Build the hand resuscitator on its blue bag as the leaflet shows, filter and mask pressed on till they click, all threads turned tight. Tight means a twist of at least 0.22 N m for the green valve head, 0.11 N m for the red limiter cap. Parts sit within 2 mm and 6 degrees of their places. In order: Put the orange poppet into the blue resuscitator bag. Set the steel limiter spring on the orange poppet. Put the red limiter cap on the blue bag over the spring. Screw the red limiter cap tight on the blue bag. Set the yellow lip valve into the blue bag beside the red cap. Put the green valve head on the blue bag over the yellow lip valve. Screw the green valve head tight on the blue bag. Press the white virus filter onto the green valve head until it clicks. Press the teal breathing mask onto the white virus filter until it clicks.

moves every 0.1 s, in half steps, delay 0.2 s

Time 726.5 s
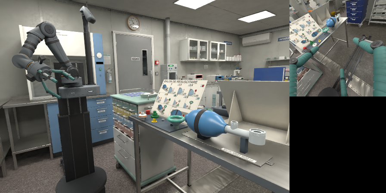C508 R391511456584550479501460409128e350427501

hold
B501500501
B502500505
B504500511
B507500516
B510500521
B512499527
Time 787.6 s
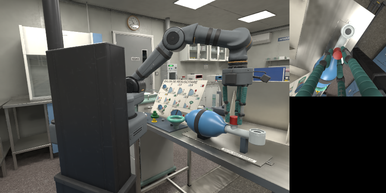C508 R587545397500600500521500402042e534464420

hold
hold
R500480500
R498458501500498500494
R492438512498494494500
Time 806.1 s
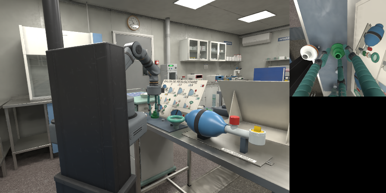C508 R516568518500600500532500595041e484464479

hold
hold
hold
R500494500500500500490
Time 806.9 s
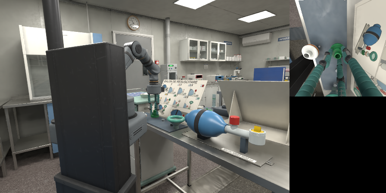C508 R516565518500600500532500595034e484463478

R500468500
R500484500
R500494500
R500498500
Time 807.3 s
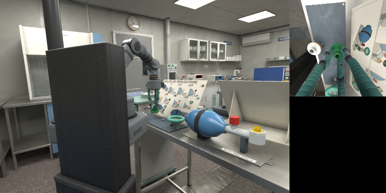C508 R516558518500600500532500595034e483460477

hold
hold
R507486489502498499500
R517470476505494496500
R527466457508488491500e479474450
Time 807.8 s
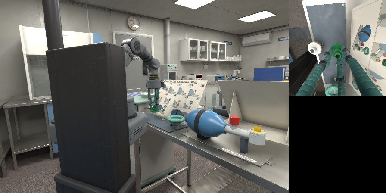C508 R517556517501600501531499595034e482459476

R534470444513482484500
R537474438513478479500
R539478440512478474500
R540482441510478471500
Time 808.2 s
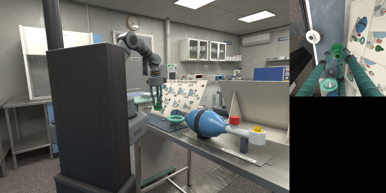C508 R525550505513598512517486598034e477452463

R540482441509478470500
R542480437504476471500
R544478430497476471500
R549476424488474476500
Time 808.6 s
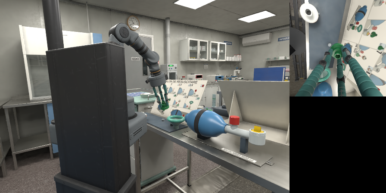C508 R533546492531593521495479598034e469447450

R552474416480472482500
R554470412477472488500
R554468412476472489500
R553468413474472490500
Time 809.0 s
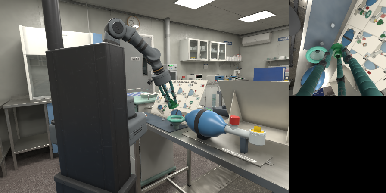C508 R543540476538591518475491597034e467445443

R553468413474472493500
R553468413474472493500e519504485
R551466411474472493500
R550466410474472493500
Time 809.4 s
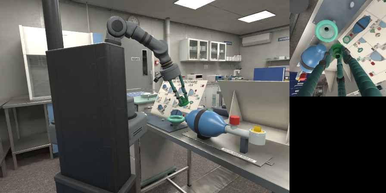C508 R556533455541591508453513587034e470445440

R553468413473472496500
R554470414472472497500
R551470411473470499500
R552472408475470497500
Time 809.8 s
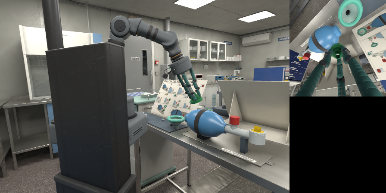C508 R565526439542591501438528574034e477446438

R553476407473470499500
R554482409474470500500
R554488409474472503500
R554496409475472505500
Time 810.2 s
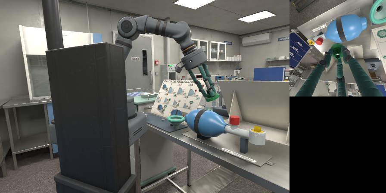C508 R576521419543590493424540551034e488448435

R553502410478470508500
R546510418483472517500
R541514430489476524500
R535520438496478529500
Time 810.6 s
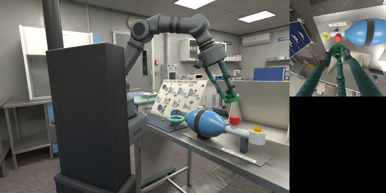C508 R587521400537592488412539528034e505453430

R530526445501478530500
R527532447506478529500
R525540451508478529500
R523554458509480526500
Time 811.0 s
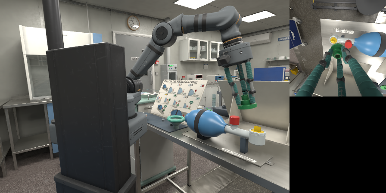C508 R594527386514599493402515510034e529460420

R518562465509482521500
R511558478506488513500
R502544490502496506500
R500524500
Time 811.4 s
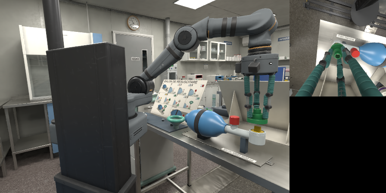C508 R598540380500600500400500499034e545468409

R498508501
hold
hold
R501504502
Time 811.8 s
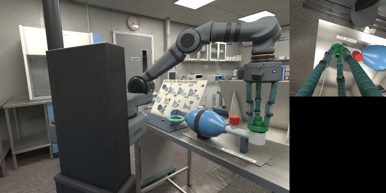C508 R598542380500600499400500500034e546469408

R501508502
R500510500
R500508497
R502506499
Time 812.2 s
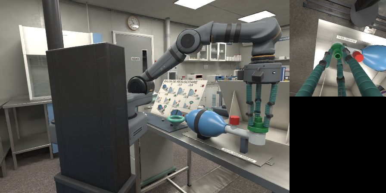C508 R598543380500600500400500500034e546470408

R501504502502500499500
hold
R501502502500502500500
R501502502500522500500
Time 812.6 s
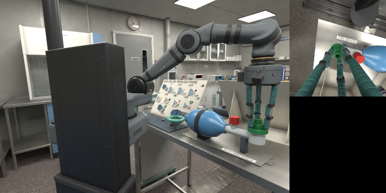C508 R598544380500600500400500500034e546470408

R501502502500546500500
R501502502500574500500
R501504502500594500500e503518500
R501504502500604500500
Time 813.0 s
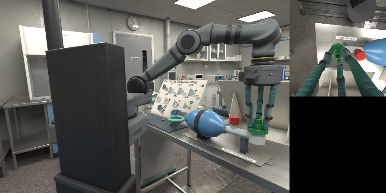C508 R598544380500600500405500532034e546471408

R501504502500604500500
R501504502500606500500
R501504502500606500500
R501504502500606500500e503524500
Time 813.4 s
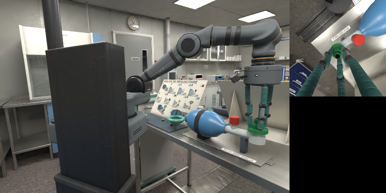C508 R598544380500600500454500589034e546474408

R501504502500606500500
R501504502500606500500
R501504502500606500500
R501504502500606500500e501522502
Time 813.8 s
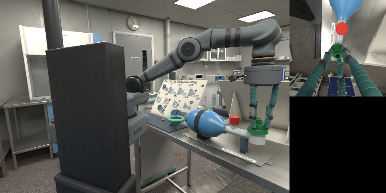C508 R598544380500600500540500592034e547478408

R501504502500606500500
R501504502500604500500
R501504502500606500500
R501504502500606500500
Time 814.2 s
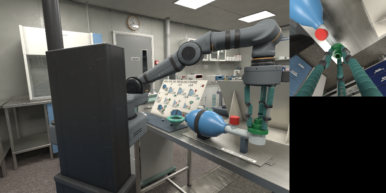C508 R598544380500600500593500537034e547482408

R501504502500606500500
R501504502500606500500
R501504502500604500500
R501504502500606500500
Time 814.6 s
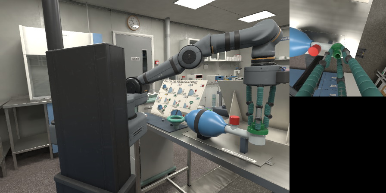C508 R598545380500600500592500460034e548485408

R501504502500606500500
R501504502500606500500
R501504502500606500500
R501504502500606500500e504506499
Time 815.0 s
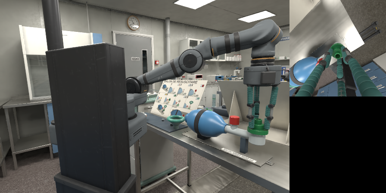C508 R598545380500600500537500407034e548489407

R501504502500606500500
R501504502500606500500e503500500
R501504502500604500500
R501504502500584500500
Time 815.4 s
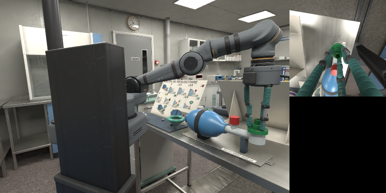C508 R598545380500600500469500405034e549490407

R501504502500560500500
R501504502500534500500
hold
Re497488500
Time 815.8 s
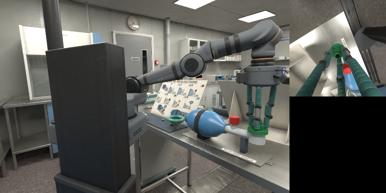C508 R598545380500600500429500430034e549492407

hold
hold
R501500502500500500500
hold
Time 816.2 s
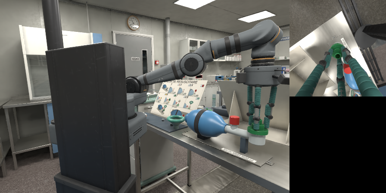C508 R598545380500600500428500430034e549491407

hold
hold
R500500500
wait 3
R500500500500496500511
R501502502500476500500
R501502502500452500500
R500502500500426500500
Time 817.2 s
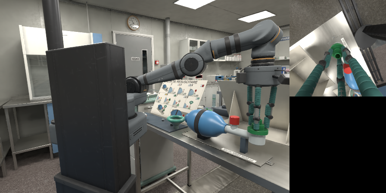C508 R598545380500600500433500425041e549491407

R499500498500406500500
R499500498500396500500
R500500500500392500500
R500500500500394500500
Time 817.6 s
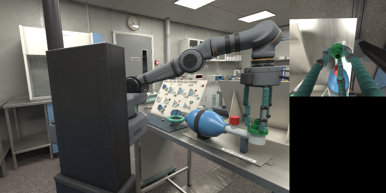C508 R598545380500600500493500400045e548486408

R500500500500394500500e497484503
R500500500500394500500
R500500500500394500500
R502498499502394499500
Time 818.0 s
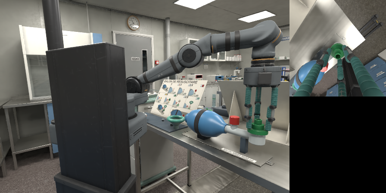C508 R598545380500600500566500425045e547482408

R500500500502394499500
R500500500500392500500e498488501
R500500500500394500500
R500500500500394500500
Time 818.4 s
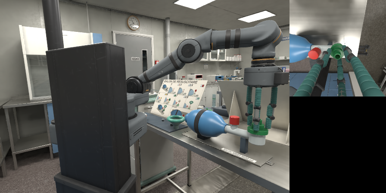C508 R598545380500600500600500505045e547478408

R500500500500394500500
R500498500500394500500
R500500500500392500500
R500500500500394500500e502488499
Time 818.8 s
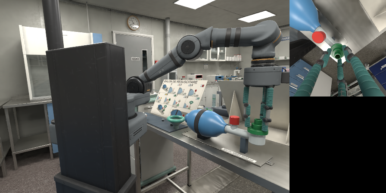C508 R598545380500600500574500567045e546474408

R500500500500394500500
R500500500500394500500
R500500500500394500500
R500500500501394502500e503494497
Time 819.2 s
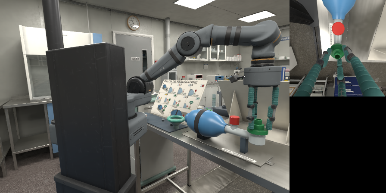C508 R598545380500600500504500600045e546471408

R500500500500394500500
R501500502500392500500
R500498500500394500500
R500500497500394500500
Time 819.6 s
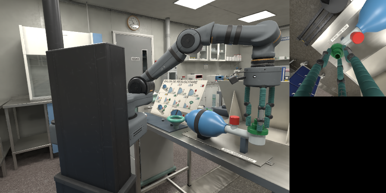C508 R598545380500600500431500573045e546469408

R500500500500396500500
R501500502500416500500
R500500500500442500482
R500500500500490500500
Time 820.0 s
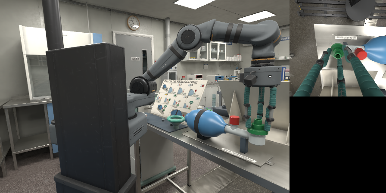C508 R598545380500600500400500508045e546466408

R500500500500536500500e501510502
R500500500500576500500
R501500502500600500500
R501500502500610500500
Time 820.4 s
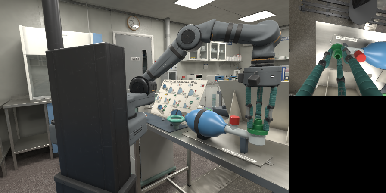C508 R598545380500600500407500536035e546467408

R501500502500612500500
R501500502500612500490e501520502
R501500502500612500500
R501500502500612500500
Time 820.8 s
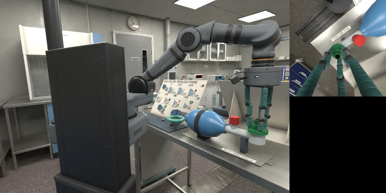C508 R598545380500600500454500589035e546470408

R501500502500612500500
R501500502500612500500
R501500502500612500500e503518500
R501500502500612500500
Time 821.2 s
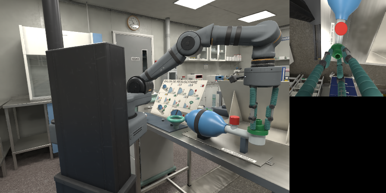C508 R598545380500600500535500594035e546472408

R501500502500612500500
R501500502500612500500
R501500502500612500500e503522500
R501500502500612500500
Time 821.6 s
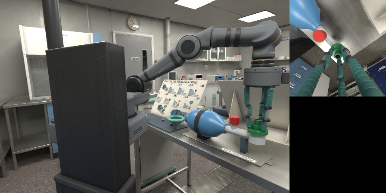C508 R598546380500600500596500527035e546476408

R501500502500612500500
R501500502500612500500
R501500502500612500500
R501500502500612500500
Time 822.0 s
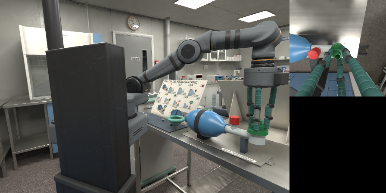C508 R598546380500600500590500456035e547480408

R501500502500612500500
R501500502500612500500
R501500502500612500500
R501500502500610500500
